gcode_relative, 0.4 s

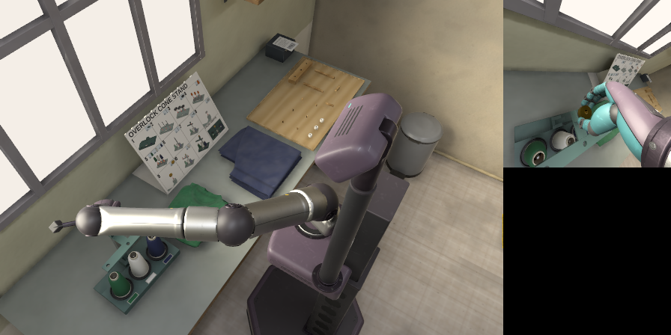R 570 390 267, -1 2 -100, 72 -70 -2, 24, tips 16 27 124, 24 65 125, 6 65 125, -10 43 56, -22 42 51. Base. Camera -122 676 1363, 32 -51 -79, -84 -54 1

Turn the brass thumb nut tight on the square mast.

G91 G1 X-1.1 Y-0.5 Z-1.0 A0.0 B0.0 C43.2 S35.2
M100 (thumb) -0.7 -8.4 1.1
M100 (index) 0.3 6.4 0.5
M100 (middle) -0.1 7.0 0.7
M100 (ring) -0.3 -1.2 3.9
M100 (little) -0.2 -0.2 3.2
